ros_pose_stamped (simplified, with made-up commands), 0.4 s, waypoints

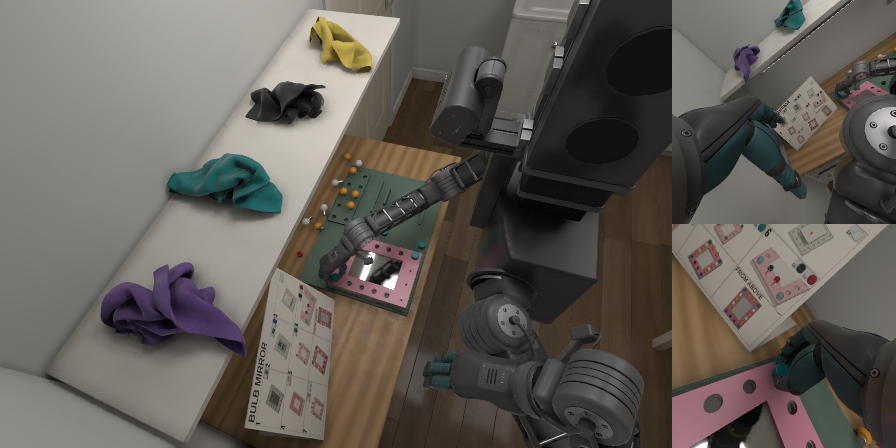R 483 67 59, 0 0 -100, 77 64 0, 17, tips 14 31 124, 24 62 125, 7 64 124, -10 43 56. L 71 374 574, 0 0 -100, -100 0 0, 96, tips 15 12 123, 21 -106 124, 4 -106 125, -13 -107 122. Base. Camera 159 537 1250, 28 -47 -84, -93 -36 -11
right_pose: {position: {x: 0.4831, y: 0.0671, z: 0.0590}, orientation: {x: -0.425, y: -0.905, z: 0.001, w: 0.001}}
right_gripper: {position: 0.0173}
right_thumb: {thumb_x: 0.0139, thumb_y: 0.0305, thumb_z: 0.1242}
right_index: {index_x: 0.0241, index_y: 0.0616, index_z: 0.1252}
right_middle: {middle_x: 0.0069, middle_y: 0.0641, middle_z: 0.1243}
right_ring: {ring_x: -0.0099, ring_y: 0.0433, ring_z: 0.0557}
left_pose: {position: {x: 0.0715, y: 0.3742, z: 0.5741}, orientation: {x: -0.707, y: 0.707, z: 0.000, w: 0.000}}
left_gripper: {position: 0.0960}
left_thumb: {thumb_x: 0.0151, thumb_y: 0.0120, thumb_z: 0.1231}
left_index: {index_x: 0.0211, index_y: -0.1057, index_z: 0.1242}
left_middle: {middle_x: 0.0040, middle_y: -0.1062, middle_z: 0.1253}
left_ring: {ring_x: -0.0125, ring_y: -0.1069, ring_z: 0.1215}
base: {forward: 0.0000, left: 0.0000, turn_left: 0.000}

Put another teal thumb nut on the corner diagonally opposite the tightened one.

right_pose: {position: {x: 0.4830, y: 0.0670, z: 0.0579}, orientation: {x: -0.745, y: -0.668, z: 0.002, w: 0.000}}
right_gripper: {position: 0.0026}
right_thumb: {thumb_x: 0.0159, thumb_y: 0.0450, thumb_z: 0.1201}
right_index: {index_x: 0.0224, index_y: 0.0534, index_z: 0.1226}
right_middle: {middle_x: 0.0067, middle_y: 0.0587, middle_z: 0.1224}
right_ring: {ring_x: -0.0099, ring_y: 0.0434, ring_z: 0.0557}
left_pose: {position: {x: 0.0715, y: 0.3743, z: 0.5742}, orientation: {x: -0.707, y: 0.707, z: 0.000, w: 0.000}}
